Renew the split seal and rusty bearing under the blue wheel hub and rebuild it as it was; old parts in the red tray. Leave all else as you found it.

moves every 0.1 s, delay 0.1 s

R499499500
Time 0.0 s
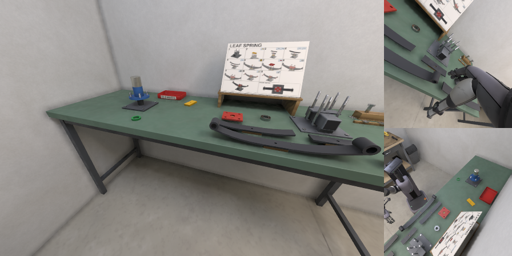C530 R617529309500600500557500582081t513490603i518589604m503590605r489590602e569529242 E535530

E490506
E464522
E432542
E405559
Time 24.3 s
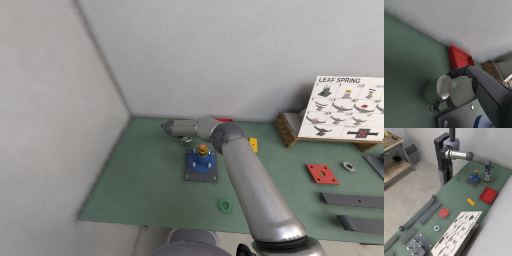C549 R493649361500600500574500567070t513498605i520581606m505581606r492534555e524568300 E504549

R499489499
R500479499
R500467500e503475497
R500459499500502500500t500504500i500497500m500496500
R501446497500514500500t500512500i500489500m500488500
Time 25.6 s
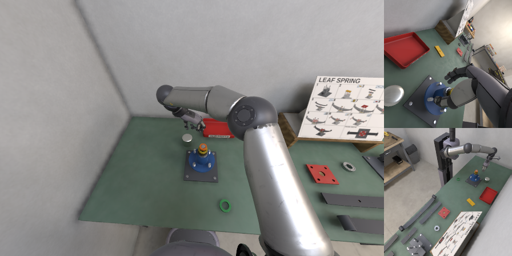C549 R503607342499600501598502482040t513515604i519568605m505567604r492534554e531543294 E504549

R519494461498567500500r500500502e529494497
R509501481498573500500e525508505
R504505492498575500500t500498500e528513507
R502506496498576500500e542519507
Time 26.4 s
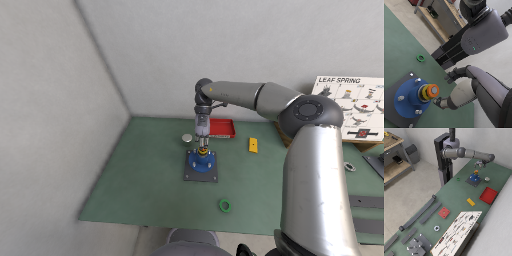C549 R512605325499600501472501404045t513511604i520568605m505568605r492534555e563546293 E504549

R499519499e525523499
R498524499
R498524499500502500500
R498517499
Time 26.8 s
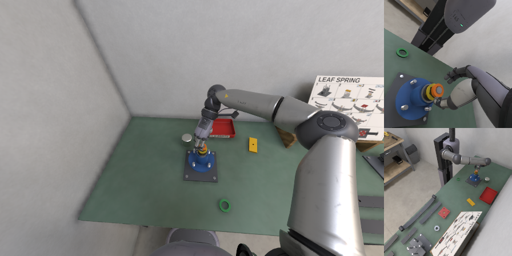C549 R512612325500600500446500416045t513511604i520568605m505568605r492534555e569553293 E504549

hold
hold
hold
hold
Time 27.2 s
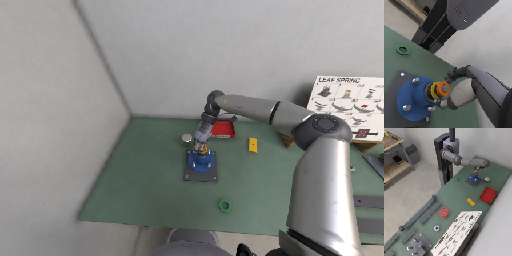C549 R512615325499600500446500416045t513511604i520568605m505568605r492534555e569554293 E504549

hold
Rt500504500i500496500m500496500
Rt500512500i500488500m500488500
R499499499500500499500t500512500i500488500m500488500
Rt500503500i499499500m500499500
Rt501512497i499496499m500496498r500500499
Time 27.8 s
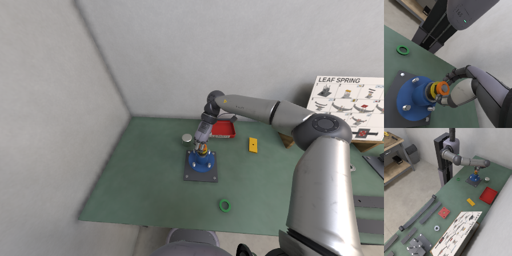C549 R512615325500600500446500416027t513519605i520558605m505558605r492534555e569554293 E504549

Rt502524492i498490497m500490496r500500497
Rt503532487i498484495m500485494
hold
Rt504530487i499484495m499486494r500500498
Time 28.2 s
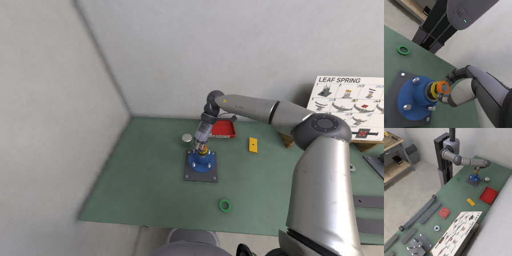C549 R512615325500600500446500416023t512522604i520558605m505557604r492534552e569554293 E504549

Rr500500498
Rt504530487m499486495r500500498
Rr500500498
R499498498
R499496498r500501498
R499494498
R499492498
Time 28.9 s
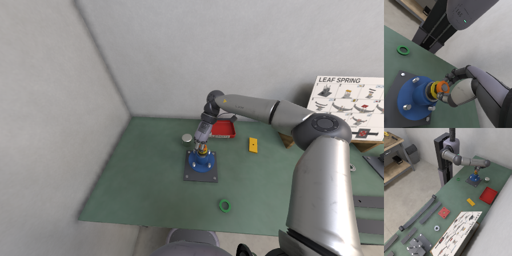C549 R512615325500600500446500416022t512522604i521558605m504557604r492534549e569553293 E504549

R499491498r500501498
R499489498
R499489498t504529488
R500496498t504528489i497484495m501488495r500501500
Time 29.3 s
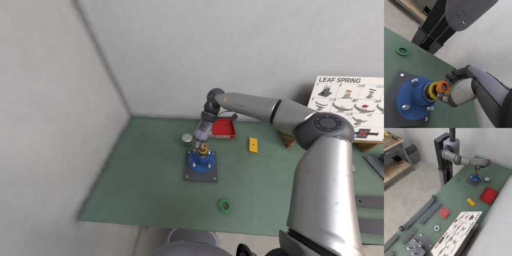C549 R512612325500600500446500416022t512523604i521558605m504556605r492536547e569552293 E504549

hold
R499500500t503527489m500489495
Ri497485495
hold
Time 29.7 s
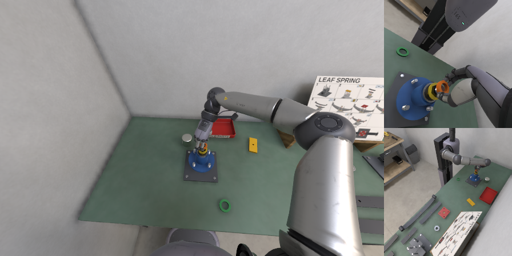C549 R512612325500600500446500416022t513523604i520558605m505556604r492536547e569552293 E504549

hold
Rt504529488i498483495m500488495
R499498499t503527489i498485496
R499492499500498500500t503523492i499487497m501491497
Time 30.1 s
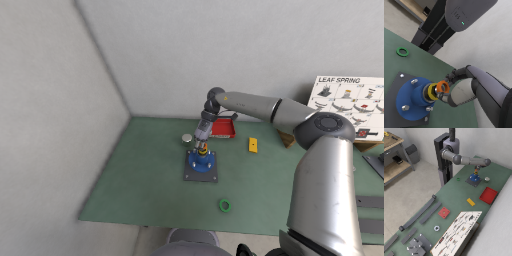C549 R512612325500600500446500416022t513523604i520558605m504556604r492536547e569552293 E504549

R499485499500496500500t502520493i499489497m501492497
R499478499500494500500t502518495m501493498
R497475498500493500500t501516495i498490497m500494498
R485484492500490500500t501515496
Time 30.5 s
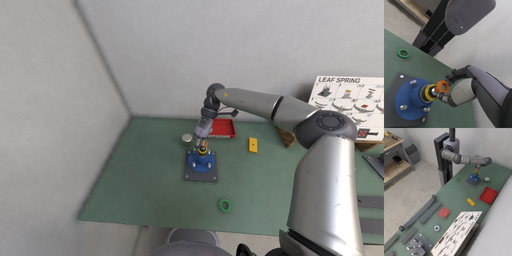C549 R512606325500600500451500413023t513522604i520558605m505557605r492536547e568550292 E504549

R470497485500486500500t501515496i498491498m500495498
R453514477500482500500t501514496i499492498
R442527473500480500500
R437538470500479500500
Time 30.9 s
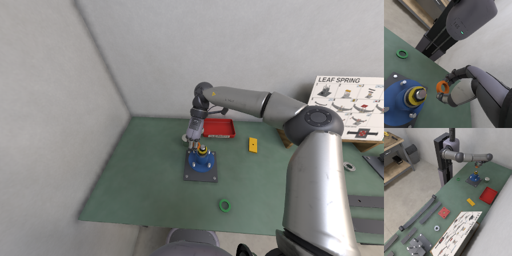C549 R499608319500600500468500405023t512522604i520558605m505557605r492536547e558550296 E504549

R439545470500479500500t502513497
R446553473500478500500m500495499
R455561477500477500500
R468570484500477500500
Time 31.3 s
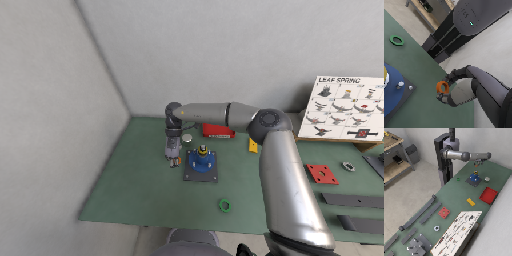C549 R481625310501600500493500400024t513521604i520558605m505557605r492536547e541559301 E504549

R479574489500477501500
R489570494501480501500
R496561497501484501500
R499545498501490500500
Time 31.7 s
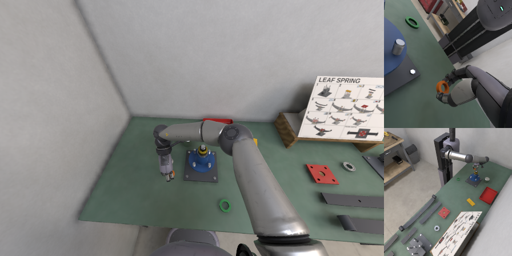C549 R476649307500600500517500401024t513521604i520558605m505557605r492536547e528574301 E504549

R500531499t501510498i499494499m500497499
R500517499t500503500i500498500m500499500
Rt500499500i500501500m500501500
Rt500498500i500502500m500502500
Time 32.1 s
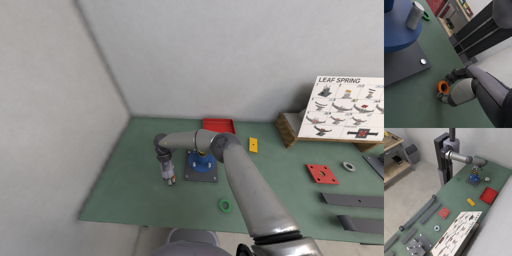C549 R476657307500600500521500402025t513521605i520559605m505558605r492536547e525579300 E504549

Rt500497500i500503500m500503500
Rt500496500i500504500m500504500
Rt500492500i500508500m500509500r500499504
hold
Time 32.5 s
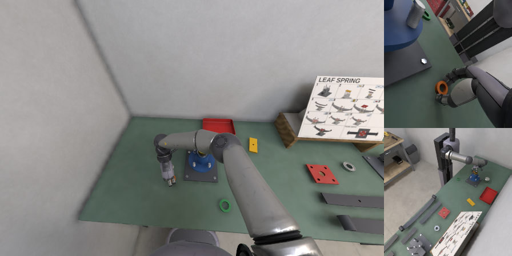C549 R476657307500600500521500402035t512516605i520564605m505563605r492536548e525579300 E504549

Rr500499504
Rr500499504
Rr500499504
Rt500499500
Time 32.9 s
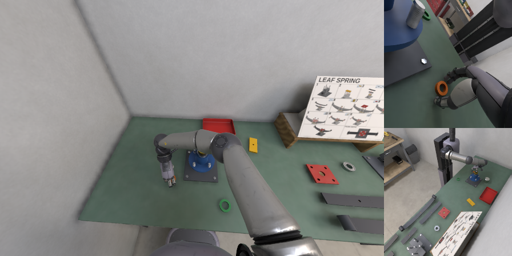C549 R476657307500600500521500402044t512511605i520568605m505568605r492534553e525579300 E504549

hold
hold
R500490500
R500478500500502500500t500503500i500497500m500497500
R500459500500513500500t500505500i499498500m500498500
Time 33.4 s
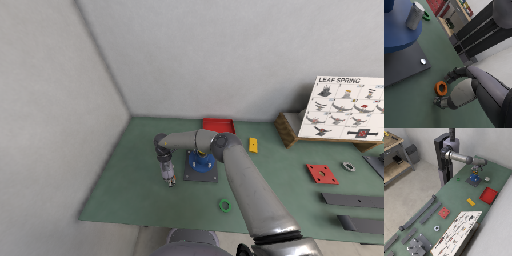C549 R476655307500600500521500402044t512511605i520568605m505568605r492534555e526578301 E504549

R500443499500527500500t500503500i500497500m500497500
R501429499500540500500t500505500i500497500m500498500
R504422500500548500500t500499500i500499500m500499500e555456498
R512421504500554501500t500499500e567458491
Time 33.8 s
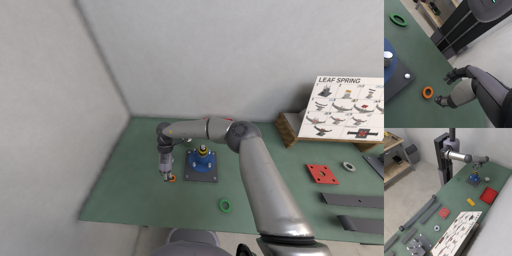C549 R476637307500600501490501401037t513515605i520565605m505565605r492534555e534568302 E504549

R523424510500558501500e577465483
R539434518499560501500
R553446524499559500500
R563461529499557500500
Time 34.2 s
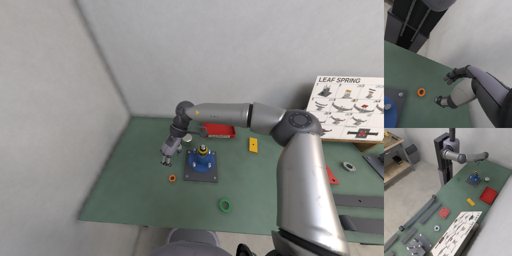C549 R487611313500600501425501434039t512514605i520565605m505565605r492534555e565552294 E504549

R567474531499553500500
R562488529499549500500
R551501524500543500500
R532515515500530500500
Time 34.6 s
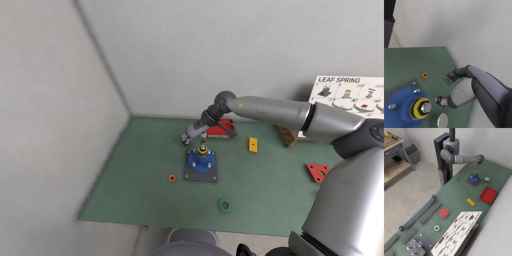C549 R508605323500600500401500487039t512514605i520565605m505565605r492534555e584547281 E504549

R515525507500516500500
R504530503
R500529501
R499521500
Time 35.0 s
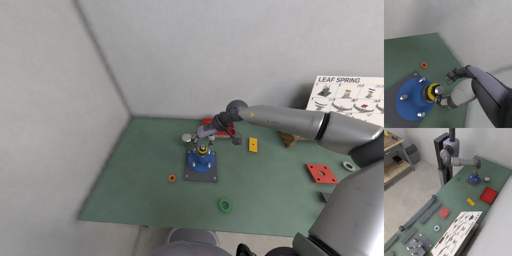C549 R512614325500600500400500502039t512514605i520565605m505565605r492534555e587550279 E504549

hold
hold
hold
hold
R498500499t500504500i500496500m500496500
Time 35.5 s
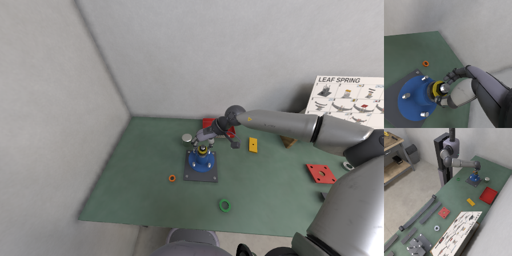C549 R512617325500600500400500501039t512514605i520565605m505565605r492534555e587551280 E504549

R498500499500499499500t500512500i500488500m500488500
Rt501507499i500496499m500497499
Rt500502500i500497500m500498500
Rt500504499i500497499m500498499
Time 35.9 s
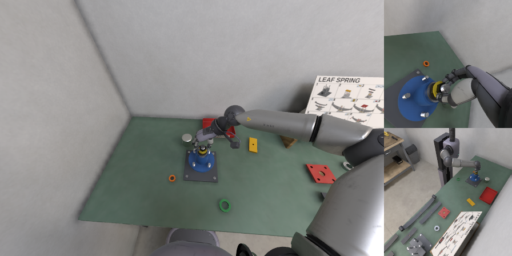C549 R512617325501600500400501500026t513520604i520559605m505559605r492534555e586551280 E504549

Rt501515496i499490498m500491498r500500499
Rt502525492i498486497m500487496r500500498
Rt503527490i498485496m499487495
Rr500500498
Rm499487495r500500498
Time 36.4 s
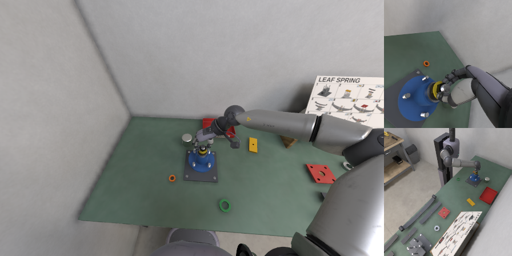C549 R512617325501600500400501500021t512522604i520556605m505556605r492534553e586551280 E504549

R499499500500495500500t503527490i498486495r500500498
R499499501500485500500r500500498
R499499501500469500500
R499499501500452500500t502523491i498489496m501488495r500500498
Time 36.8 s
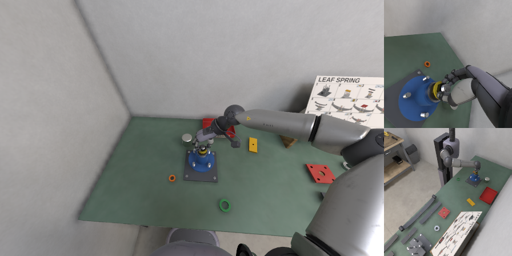C549 R512617325501600500400501491019t514523604i520555605m504556605r492534551e585553282 E504549

R498499500500438500500t500525490i498487496m501487495r500500498
R498500500500431500500
R498499499500428500500r500501498
R498499499499427500500
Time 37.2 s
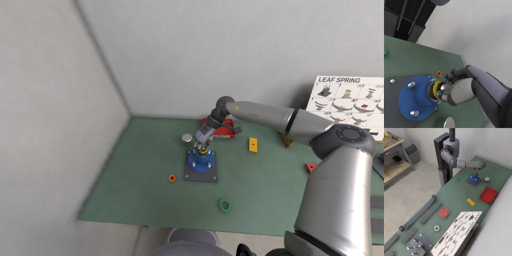C549 R512617325501600501429501430019t515524604i521555605m505556605r492534549e573558292 E504549

R498499499499426500500
R498499499499426499500
R498499499500427499500e456491511
R497499498500427499500t499524491i497488496r500501499e456473503
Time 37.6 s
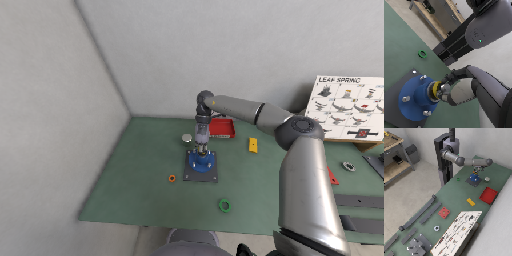C549 R512617325500600500506500400019t515523604i521555605m505556605r492535547e557559298 E504549

R498499498500427499500e459460495
R498499498500427499500e464454489
R499499498500427499500e476459486
R499499498500426499500t498523491m499488495
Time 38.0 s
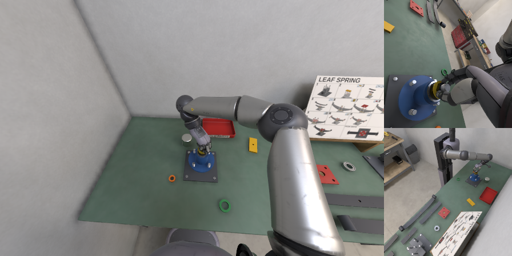C549 R512617325500600501578501437019t515523604i521555605m505556605r492536547e545545296 E504549

R499499498500426499500
R499500498500426499500
R500500498500426500500
R500499498500426500500t498524490m501487494
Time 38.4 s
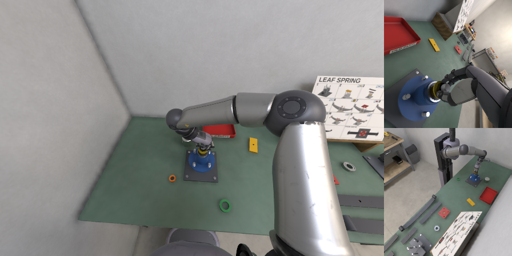C549 R512617325500600500599500516019t514524604i521555605m504556605r492536547e549538292 E504549

R500499498500426500500
R500499498500426500500
R500500498500427500500
R500500498500427500500t499526490m499488495
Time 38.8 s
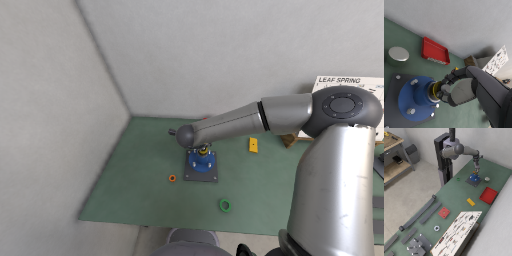C549 R512616326500600500553500585020t513523604i521554605m506556605r492536547e564534285 E504549

R500499498500427500500
R501500498500428500500
R501500498500435500500
R501500499500447501500
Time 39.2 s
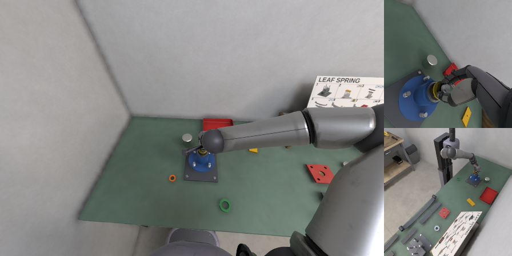C549 R512616326501600499483501599019t513523604i521554605m505556605r492536547e578536279 E504549

R501499499501464501500t499515496i498493498m500493498
R500499500t500501500i500499500m500499500
R500500500500497501500t500498500i500501500m500501500
R500500500500512501500t500497500i500502500m500502500e500502502
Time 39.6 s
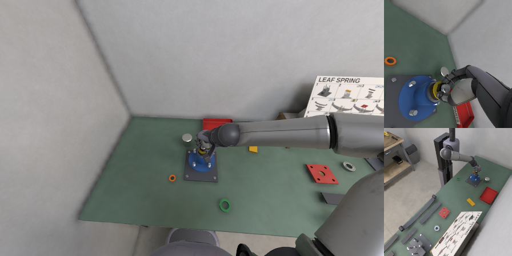C549 R512616325501600501439500579021t514522604i520555605m504556605r492536547e584537274 E504549

R500500499500528500500t499497500i500503500m500503500
R500500499500546500500t499493500i500507500m500507500r500499502
R499500500500560500500i499508500m500508500r500499504
R498499500501568501500i498507499m501506500r500499504e455490526
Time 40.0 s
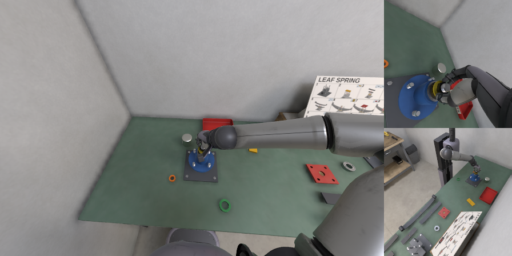C549 R512617325501600499469501595032t513517604i521561606m505562605r492536547e578536278 E504549

R498499500502571500500i499503500m501501500r500499505
R498499500502572500500i499500500r500499504
R499499500501572499500i500499500r500499504
R499499499501572499500i500499500
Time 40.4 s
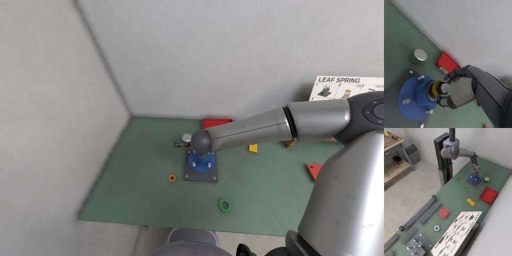C549 R512617325500600500548500588039t513514604i520566605m505565605r492534553e561534286 E504549

R499499498501572499500
R499499498501572500500r500500501
R499500499501572500500
R499500499500572500500
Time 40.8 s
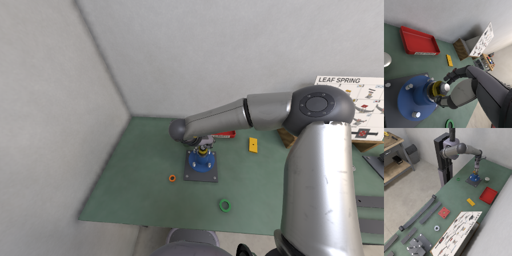C549 R512617325500600501597500523038t513514604i520565605m506565605r492534555e547538292 E504549

R499500499500572500500
R500500499500572500500
R500499499500572500500
R500499499500572500500
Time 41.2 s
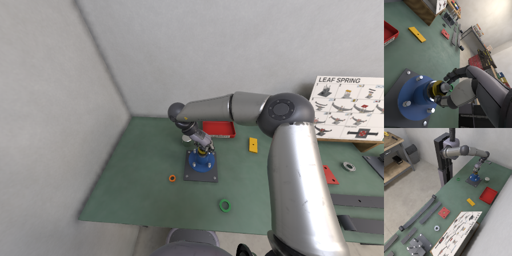C549 R512617325500600501582500443038t513514604i520565605m506565605r492534555e545545296 E504549

R500499499500572500500
R499500499500572500500
R499500499500572500500e544515497
R499499499500572500500e559523493
